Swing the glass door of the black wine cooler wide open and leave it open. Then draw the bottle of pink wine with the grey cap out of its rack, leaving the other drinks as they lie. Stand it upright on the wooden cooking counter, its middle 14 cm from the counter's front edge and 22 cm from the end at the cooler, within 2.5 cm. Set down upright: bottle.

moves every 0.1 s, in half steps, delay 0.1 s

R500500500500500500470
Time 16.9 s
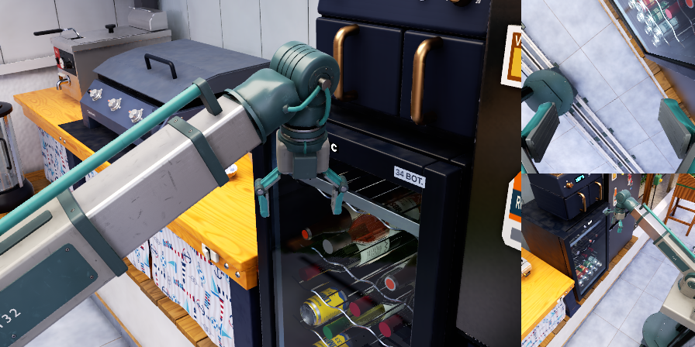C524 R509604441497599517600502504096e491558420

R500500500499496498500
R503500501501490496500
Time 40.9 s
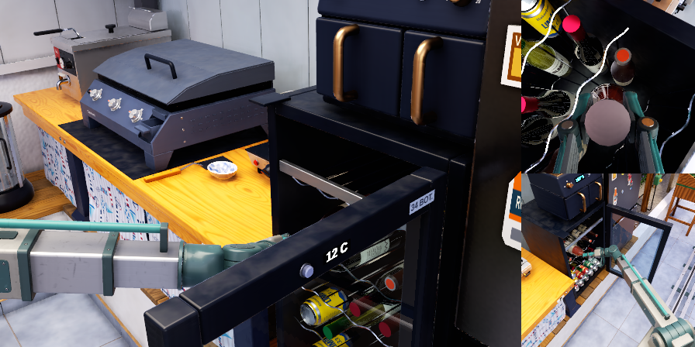C524 R508656499542537583475417549030e460632450

R464466474534506537500
R464460474532508540500
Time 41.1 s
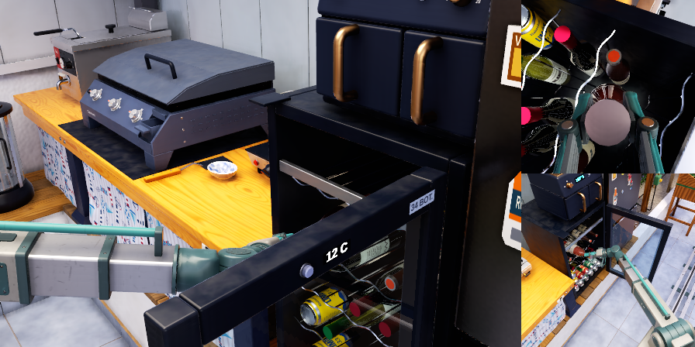C524 R505654497540533586485410542030e458632447

R464450474529508541500
R466440475524510540500
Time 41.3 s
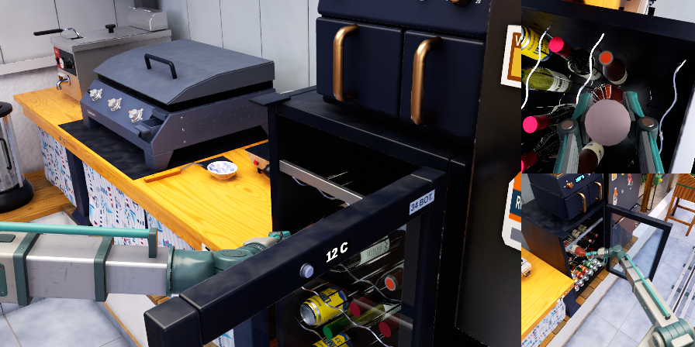C524 R502651495538531587497406534030e456631445

R470428479518510542500
R475418481510510543500
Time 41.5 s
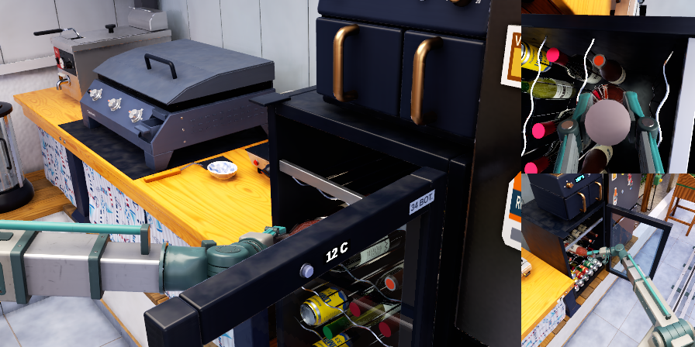C524 R500646493537530588510405529030e454628443

R481408487502508544500
R489402491493506542500
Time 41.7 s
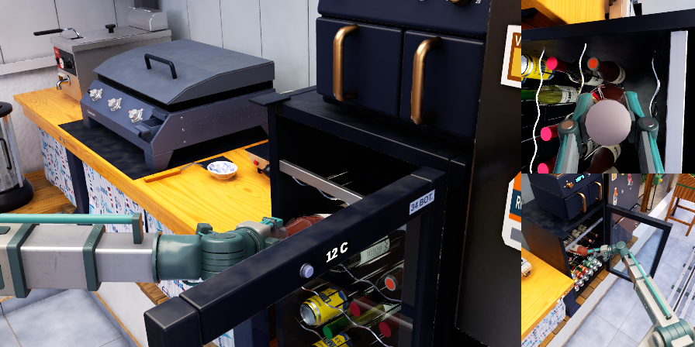C524 R498640491535533587523406527030e453622441

R499400498485504543500
R508400506480504541500
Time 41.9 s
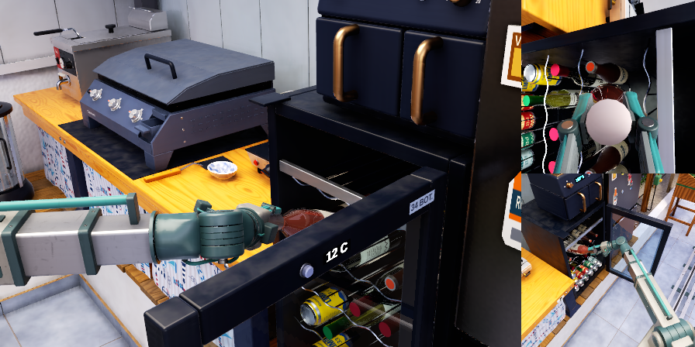C524 R497632490532541586535411529031e453613441

R514408510479502537500
R517418513479502532500
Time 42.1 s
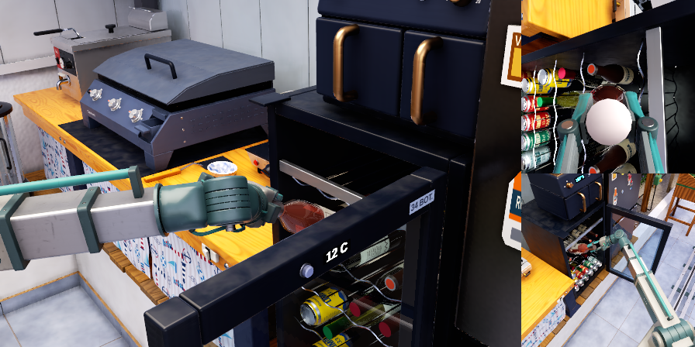C524 R498625491527551582546419535031e456602443

R516436511486500522500
R514452510492500513500
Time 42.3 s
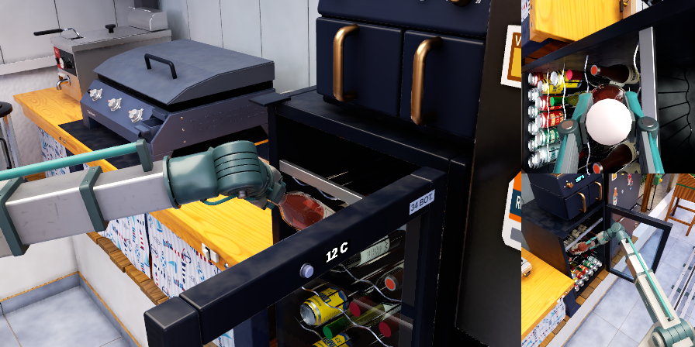C524 R499619492521559578555427541030e461591446

R508468506
hold
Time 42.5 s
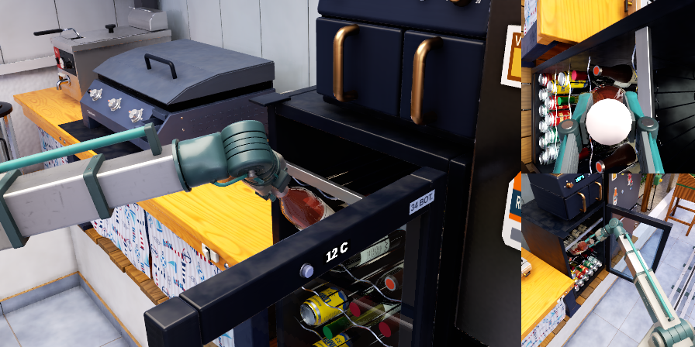C524 R500616493518563575559432544031e465586448

R500486500504500494500
R499492498
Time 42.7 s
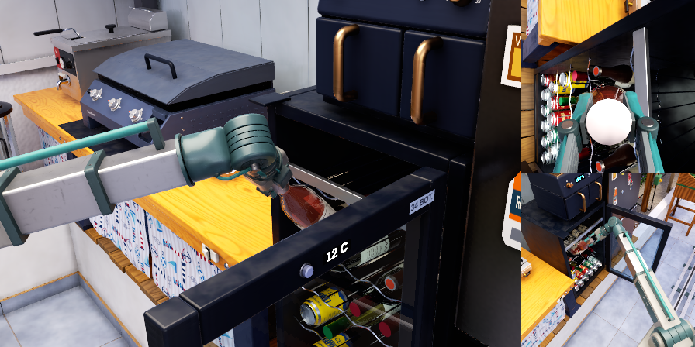C524 R500615493517564575559433544031e466584449

hold
R499494498508500491500
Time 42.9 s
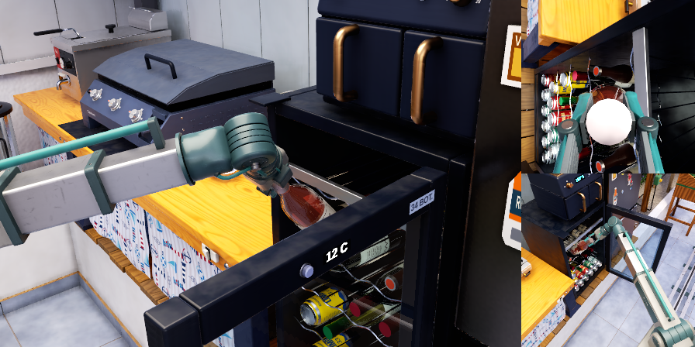C524 R501615493517564575559433544031e466583449

hold
R499492498509500489500
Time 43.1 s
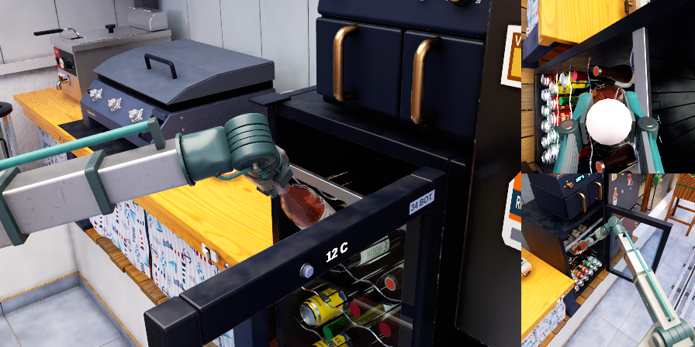C524 R501615493517564575559432544031e466584449

hold
hold
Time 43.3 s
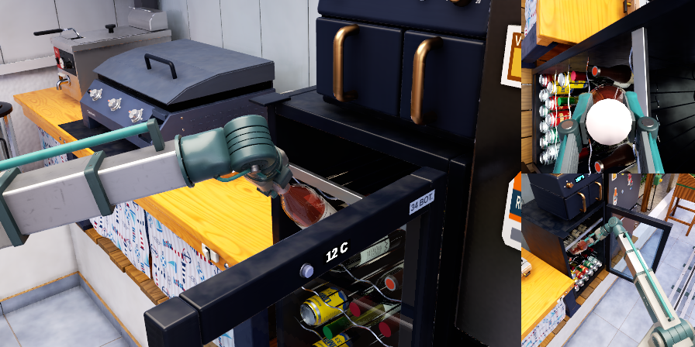C524 R501615493518563576559432543031e466584449

hold
R497492499506500492500
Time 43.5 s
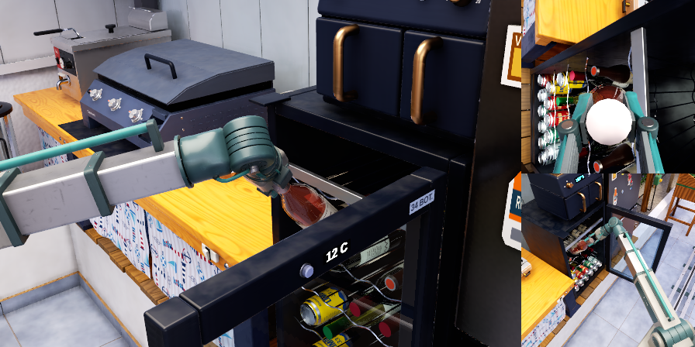C524 R501615493518563576558431543031e466584449

hold
R497490499
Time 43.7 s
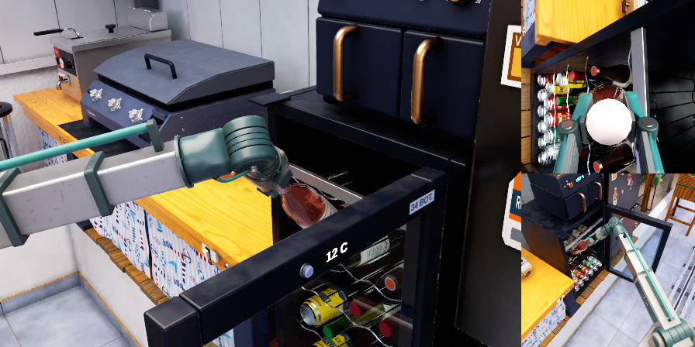C524 R501615493518563576558431543031e466584449

R497484499503500497500
R495474497497500505500
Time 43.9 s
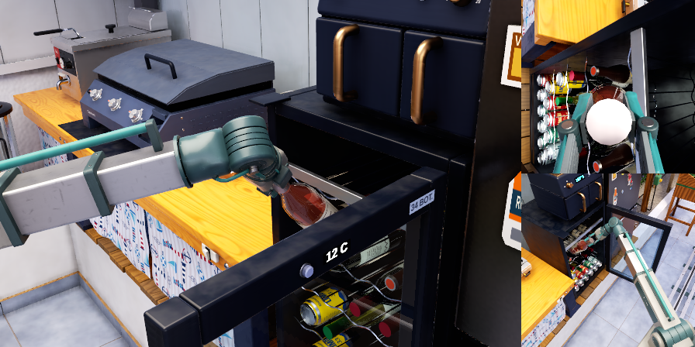C524 R501614493518563576558431543031e466584449

R493460498492502513500
R491452499486504520500
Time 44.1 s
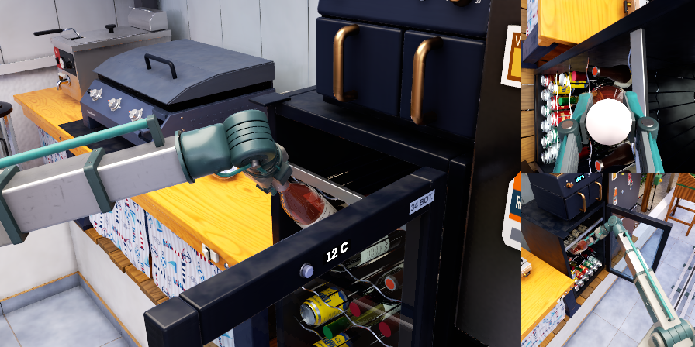C524 R500613493516565574561434545031e466582449

R488446502483508525500
R482446508482512529500
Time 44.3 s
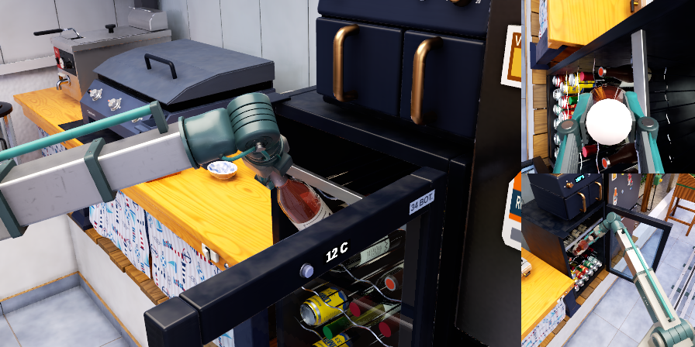C524 R500609493512570570566442547031e468577451

R474452517483516531500
R467460528485522530500
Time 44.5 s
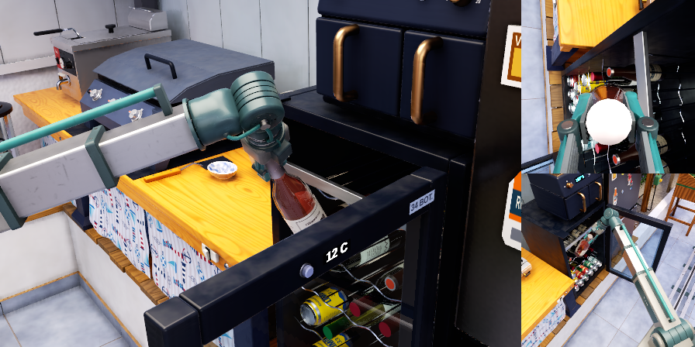C524 R499606494507576565573452549031e470571454

R458466537488528527500
R450474551489532525500
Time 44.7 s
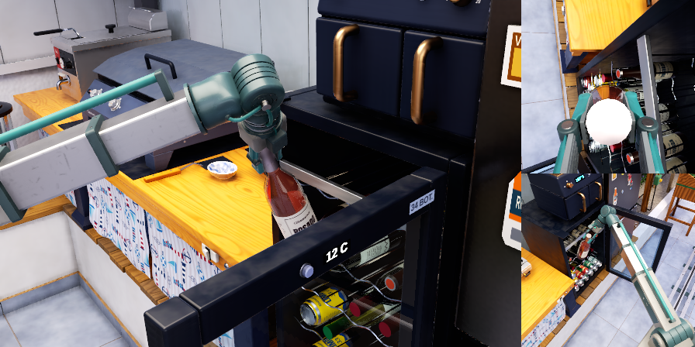C524 R496603496503580560580462546031e471566458

R437480563493534523500
R427488579494534521500
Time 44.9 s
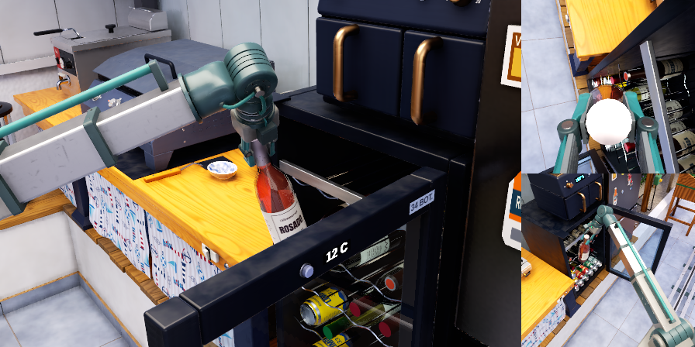C524 R492602500502583556587471540030e468563463

R419494593498534518500
R414498603499534515500
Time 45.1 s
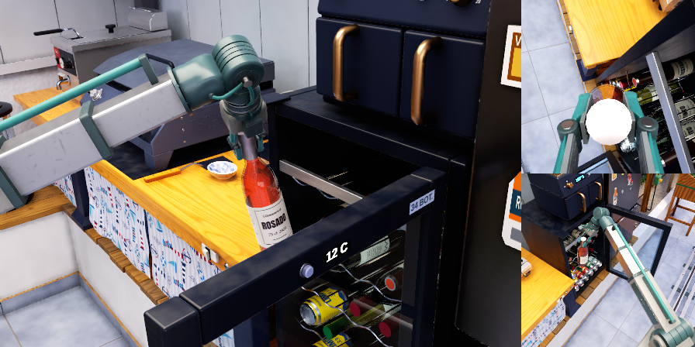C524 R486601507501584554592478532030e464562469

R414500609500534513500
R423502615500534513500
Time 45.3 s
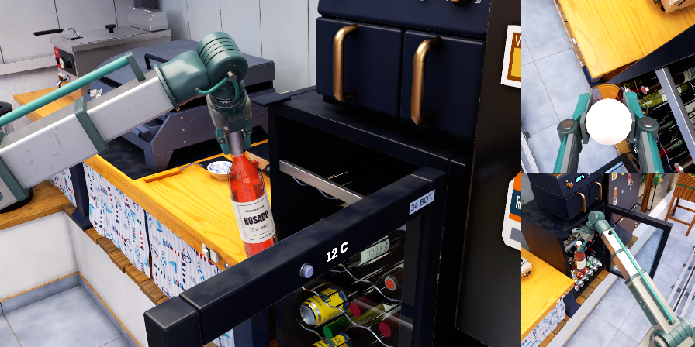C524 R480602515503585553596482523030e457562476

R440502622500532513500
R460504627501530510500
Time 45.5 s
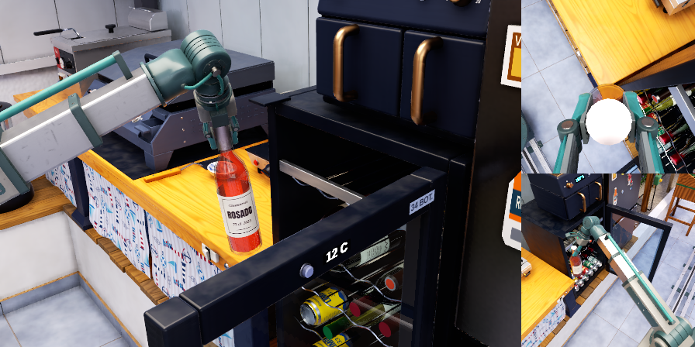C524 R473603525504585552598486514030e450563484

R482504635503526508500
R498506638502526506500
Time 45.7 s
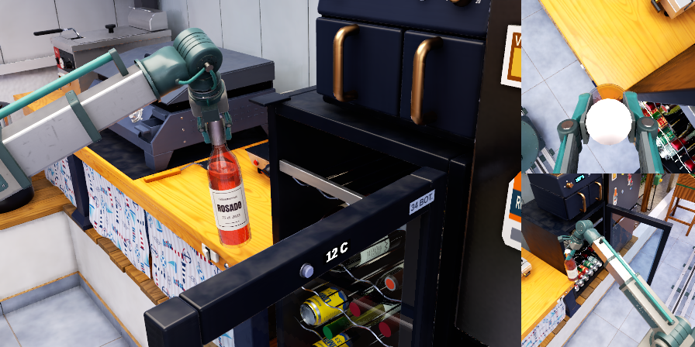C524 R470603535506585552599490506030e446564493

R507506641502524506500
R512506642502524506500
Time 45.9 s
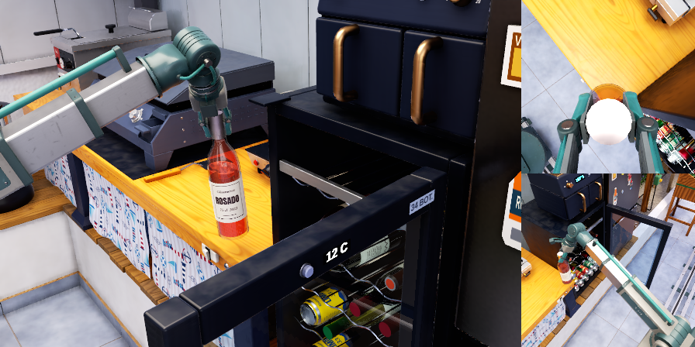C524 R470604546508585552600491499030e445564503

R512508642502524506500
R511508640501522504500
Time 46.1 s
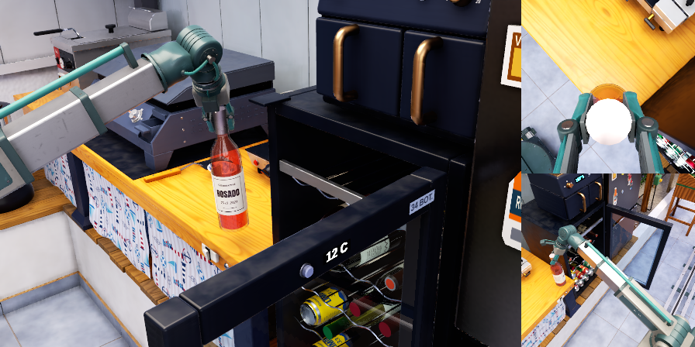C524 R472606558510585551600493493030e446565513

R509510634501522504500
R507514628501518502500
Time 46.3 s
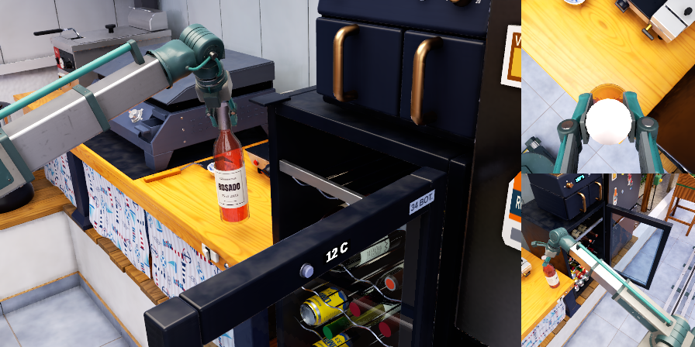C524 R473607569512585551599495486030e446566524

R503518623501516502500
R502518613501514502500
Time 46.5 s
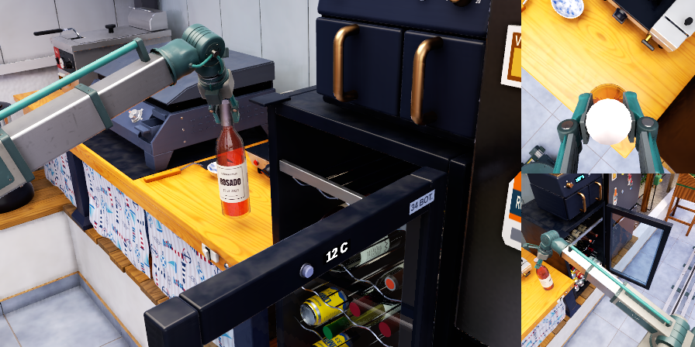C524 R473609579514585550598496481030e446567533

R501518603500512500500
R499516585500510500500
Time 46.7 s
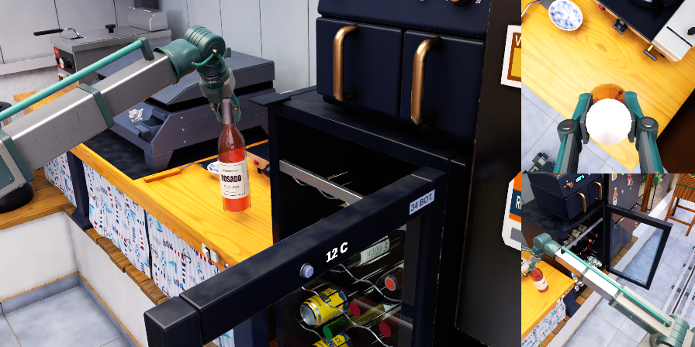C524 R473611589515585550597496477030e446569543

R498508562
R498502539500504500500
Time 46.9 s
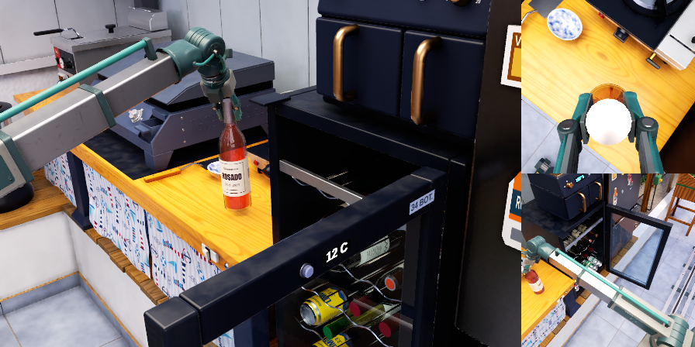C524 R474613596517585549597496475030e446570550

hold
hold
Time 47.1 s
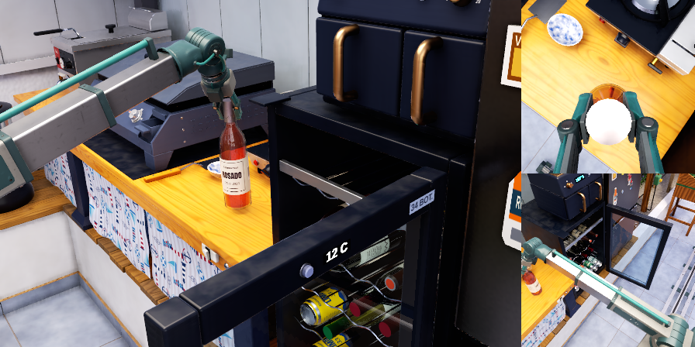C524 R473614599517585549596496474030e446571554

R498492501499500503500
R497492499497500503500
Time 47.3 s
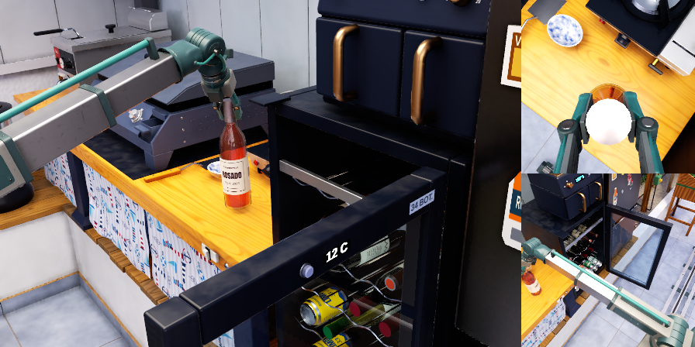C524 R474614600517586549596496474030e446571555

R497492499497500503500
R499492498497500503500
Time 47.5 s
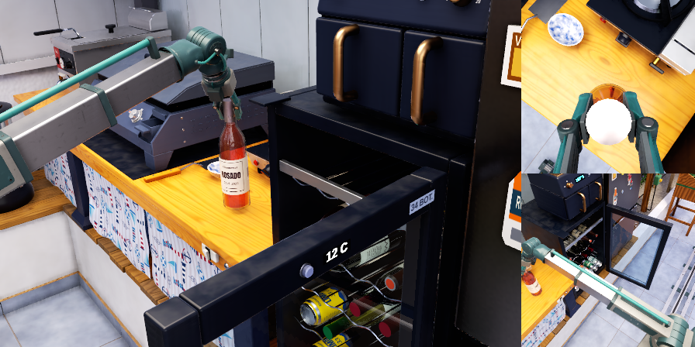C524 R473614600516586548596497474030e447571556

hold
R499492496
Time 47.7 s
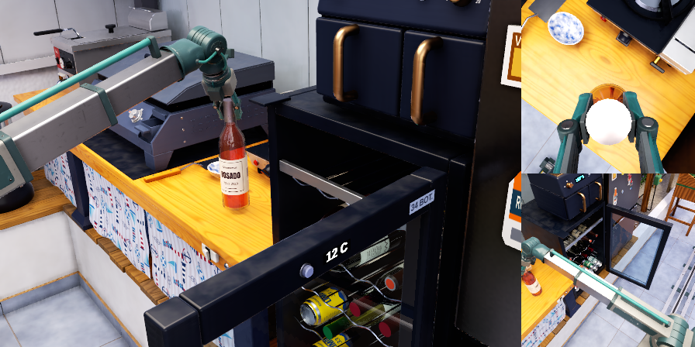C524 R474614600515587547596498474030e447571556

hold
R498494494
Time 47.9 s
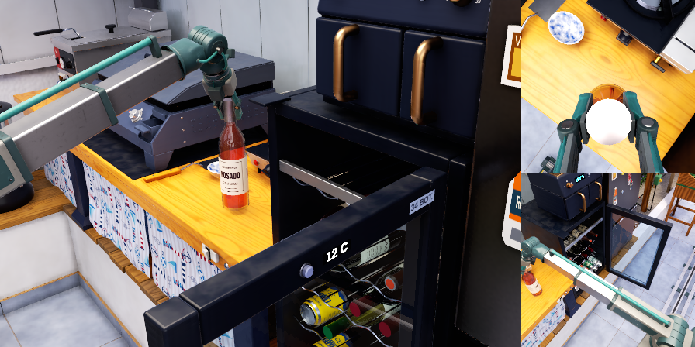C524 R474614600515587547596498474030e447571556

R498498494
R499502492
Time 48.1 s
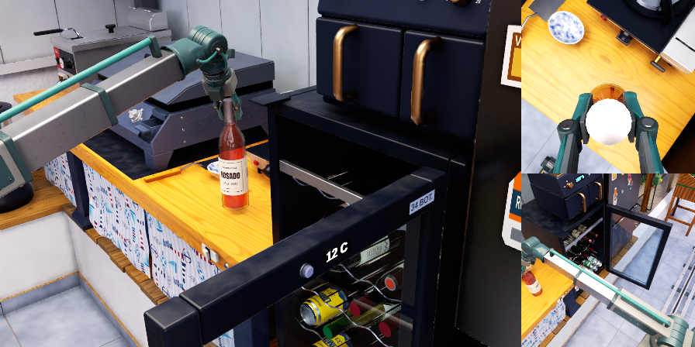C524 R474614600515587547596498474030e447571556

R499504492
R500504494
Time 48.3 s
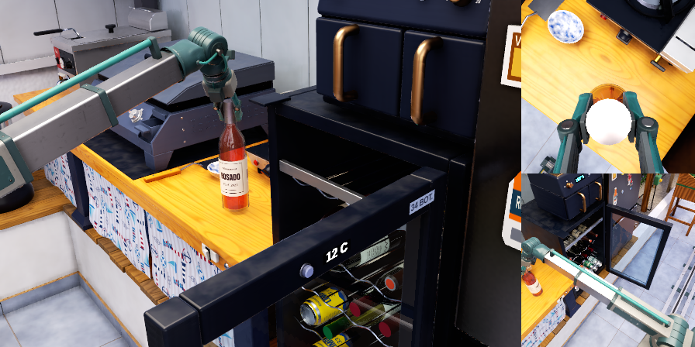C524 R474615599515587547596498474030e447571556

R498506494
R499506496
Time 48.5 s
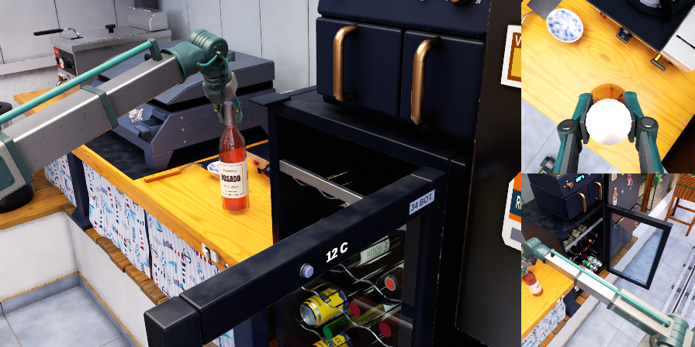C524 R474616599515587547596498474030e447572556

R499506496
R499508498499500503500
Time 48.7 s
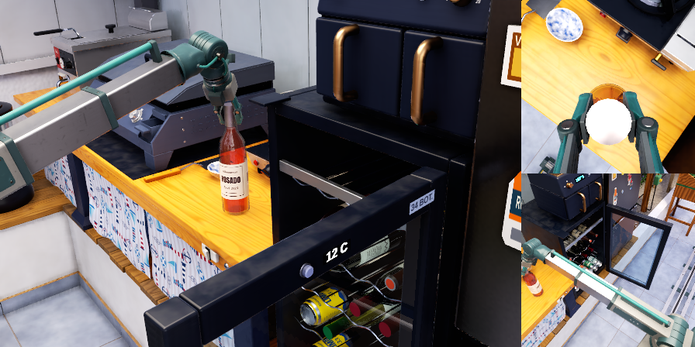C524 R474617599515587547596498474030e447573555

R499494498500500500500
R500494500498500501500
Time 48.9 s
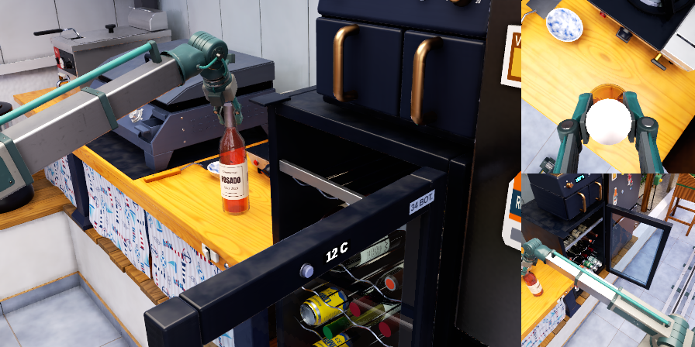C524 R474617598515587547596498474030e447573555

hold
hold
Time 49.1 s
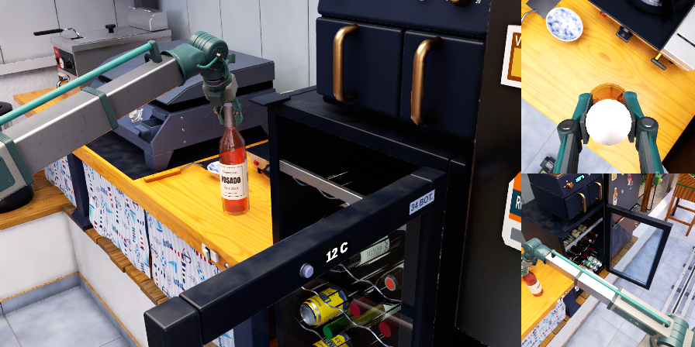C524 R474617599515587547596498474030e447573555

hold
hold
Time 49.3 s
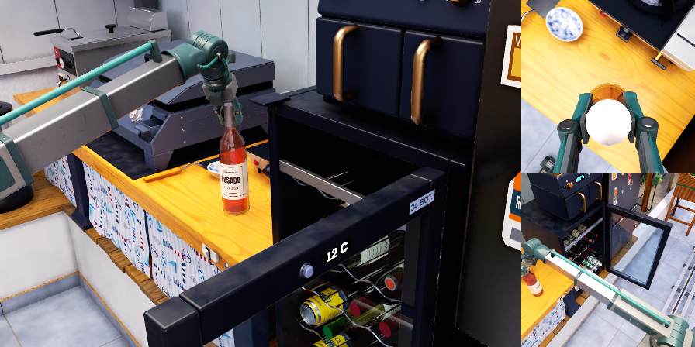C524 R474617599515587547596498474030e448573555

R499492498
hold
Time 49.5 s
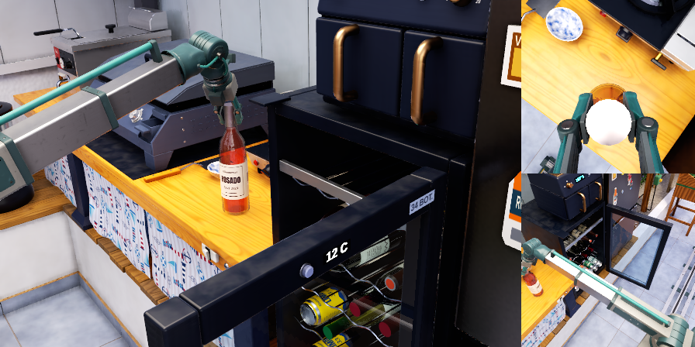C524 R474617599515587547596498474030e448573555

hold
hold
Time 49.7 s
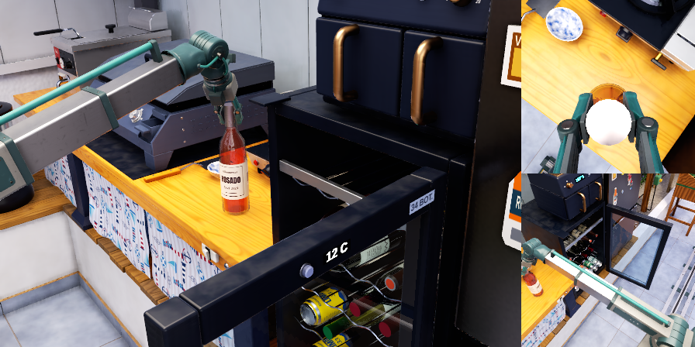C524 R474617599514587547596498474030e448573555

R497492497500500500521
R497500499
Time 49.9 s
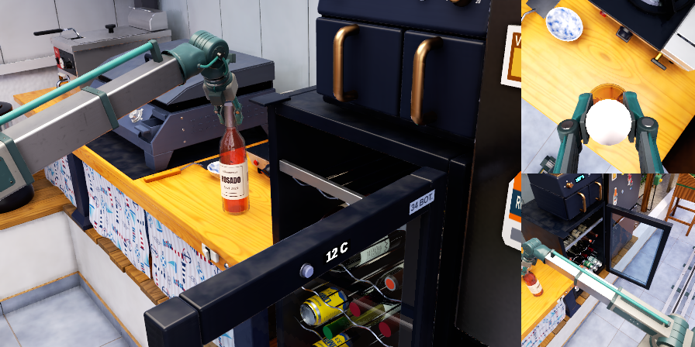C524 R474617599514587547596498474030e448573555

hold
hold
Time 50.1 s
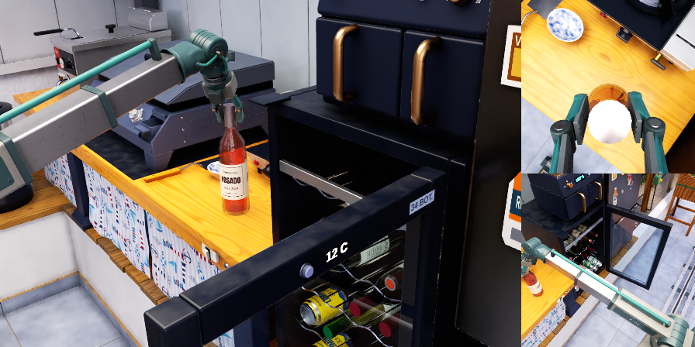C524 R474616598515587547596498474046e448572555

R503504501500500500529
R498496494
